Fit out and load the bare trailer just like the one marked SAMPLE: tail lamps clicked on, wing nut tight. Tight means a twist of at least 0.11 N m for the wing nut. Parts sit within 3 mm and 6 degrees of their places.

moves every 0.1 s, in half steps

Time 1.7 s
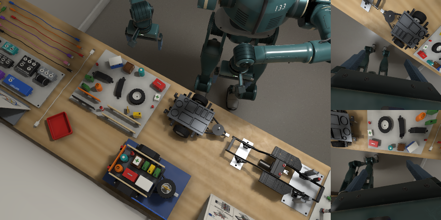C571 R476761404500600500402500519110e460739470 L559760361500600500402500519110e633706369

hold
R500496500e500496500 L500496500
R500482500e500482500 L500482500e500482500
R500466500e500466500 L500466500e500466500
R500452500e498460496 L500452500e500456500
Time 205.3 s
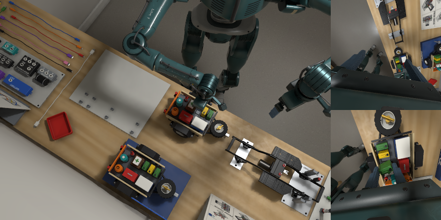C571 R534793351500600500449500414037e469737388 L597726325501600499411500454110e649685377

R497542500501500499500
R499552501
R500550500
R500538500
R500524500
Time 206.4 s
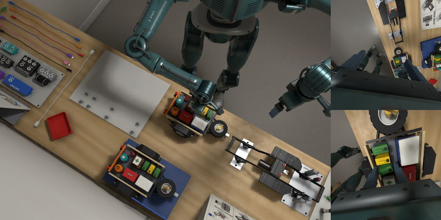C571 R534805350501600501448501414047e470743390 L597726325501600499411500454110e649685377

hold
hold
hold
R500498500
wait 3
R500478500
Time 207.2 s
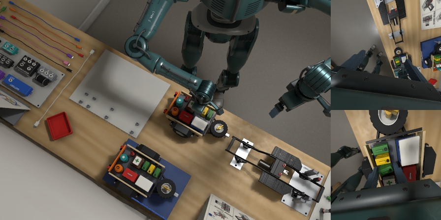C571 R534805351501600501449501414041e470743390 L597726325501600499411500454110e649685377

R499452501
R493422502e488458495
R482402505500500500519
R463396512
R442406523
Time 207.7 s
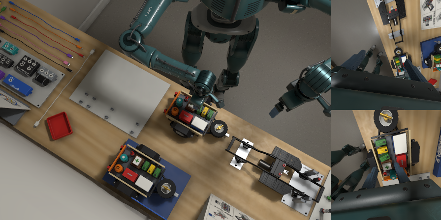C571 R530785352501600500449501414052e465733390 L597726325500600499411500454110e649685377

R418428532
R399452539501500501500
R388476542
R387490544
R387500544e432490595
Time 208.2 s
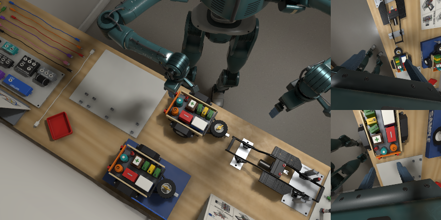C571 R504773362501600500449500414060e445728408 L597726325500600499411500454110e649685376

R388502542e438486600
R391506542
R398508540
R420512531
R449516519
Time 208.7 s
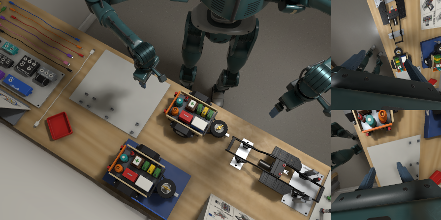C571 R477775372501600500449500414060e433725433 L597726325500600499411500454110e649685377

R475512510
hold
hold
hold
R523500489500498500489
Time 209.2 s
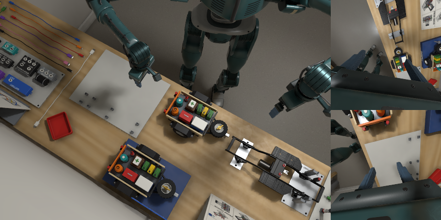C571 R474776373500600500449500414059e432725436 L597726325501600499411500454110e649685377

R551500478500496500500
R582500468500494500500
R601500461500490500500e538510408
R612500458500488500500e550506398
R615500457500486500500e560506398
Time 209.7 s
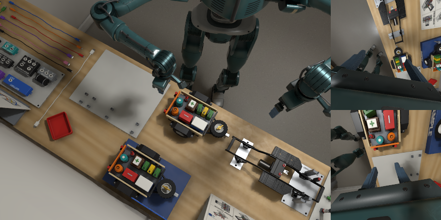C571 R498776364500600501456501410049e440728415 L597726325501600499411500454110e649685376

R618502457500486500500e572510401
R616506456499486499500e578508409
R612522458499486499500
R605540459499488499500
R584566468500488500500
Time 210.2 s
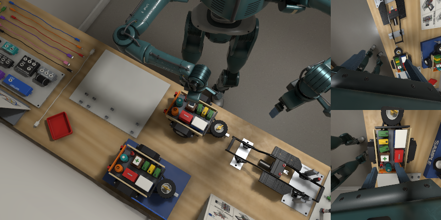C571 R528782353501600501467501406049e461731392 L597726325501600499411500454110e649685377

R562584478500488500500
R535578488499492499500
R512560495
R499532499
R500512500
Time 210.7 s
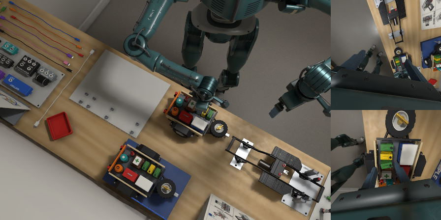C571 R534797351501600501472501404049e470739389 L597726325501600499411500454110e649685377

hold
R500500500
R497502500
R497518500
R497534500500498500500
R499538499
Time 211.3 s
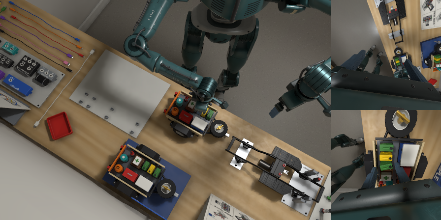C571 R534801351501600501472501404049e470741389 L597726325501600499411500454110e649685377

R499530499
R500516500
R500506500e499494499
hold
R500500500500500500460
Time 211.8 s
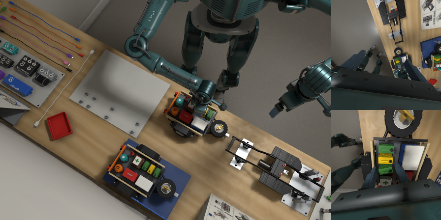C571 R534805350501600500472501404049e470742389 L597726325501600499411500454110e649685377

R500500500500500500460
R500500500500500500460
R500500500500500500461
hold
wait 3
R500496500500504500500
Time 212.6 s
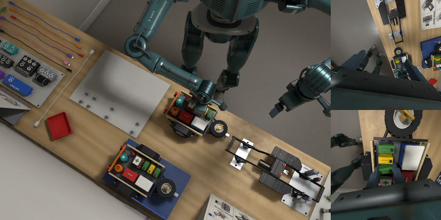C571 R534805350501600500472501404034e470742389 L597726325501600499411500454110e649685377

R500494500500508500500
R500494500500518500500
R501496501500526500500
R500500503500530500500
R500500503500530500500
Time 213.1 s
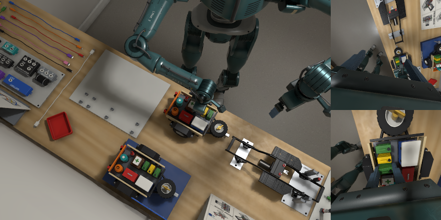C571 R534804351501600500456501410034e470742390 L597726325501600499411500454110e649685377

R500500500501520499500
hold
R500500500500500500500
hold
hold
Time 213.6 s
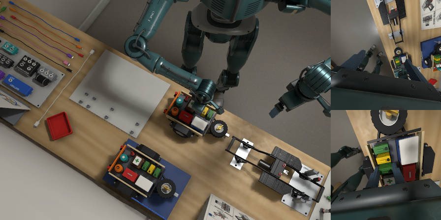C571 R534804351501600501448501414034e470743390 L597726325501600499411500454110e649685377

R500506500
R500510500
R500514500
R500512500
hold
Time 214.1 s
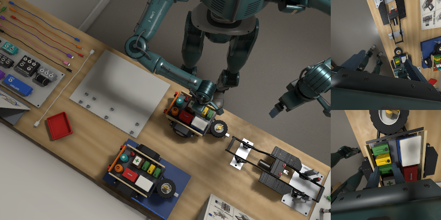C571 R534806351501600501448501414034e470744390 L597726325501600499411500454110e649685377

hold
hold
R500500500500500500514
R500500500500500500507
hold
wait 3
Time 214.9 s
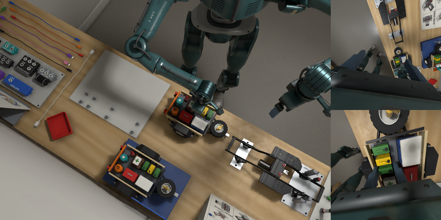C571 R534806351501600501448501414041e470744390 L597726325501600499411500454110e649685377

R500478500
R499452501
R493420502
R485400505501500501519
R465394512
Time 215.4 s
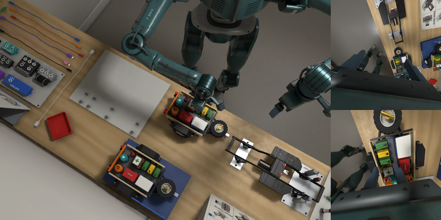C571 R532791351501600501448501414041e468738390 L597726325500600499411500454110e649685377

R443402522e450448523
R417424531500500500500e432458544
R400448537e420468563
R389474541
R385490543
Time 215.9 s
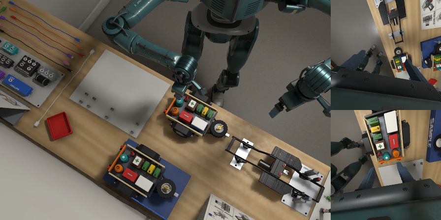C571 R511773359501600500449500414060e450728403 L597726325500600499411500454110e649685377

R384498544
R387502544
R389506541
R396508539
R418512532
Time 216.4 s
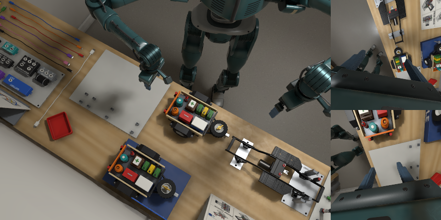C571 R481774370501600500449500414060e434727429 L597726325500600499411500454110e649685377

R447514520
R474512509
R492506503500500500500
hold
hold
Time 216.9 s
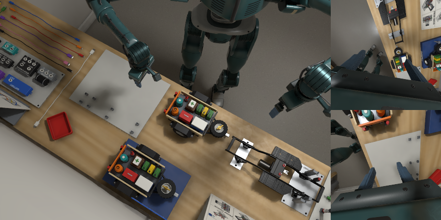C571 R474776373501600500449500414060e432726436 L597726325500600499411500454110e649685377

hold
hold
hold
hold
hold
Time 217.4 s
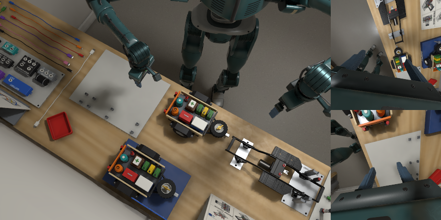C571 R474776373501600500449500414060e432726436 L597726325501600499411500454110e649685377

done
